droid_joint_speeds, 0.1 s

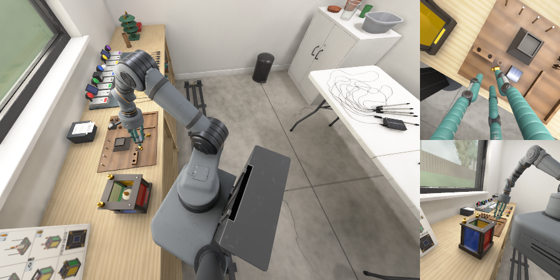R joints 77 -73 48 95 9 42 42, 520 -127 113, 7 20 -98, 95 28 12, 36. Torso joints 819. Base. Camera -30 107 838, 23 -48 -85, -90 -43 0

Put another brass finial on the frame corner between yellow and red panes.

[0.02, -0.02, 0.30, -0.24, 0.25, -0.04, -1.18, 0.71, 0.000, 0.000, 0.000, 0.00]
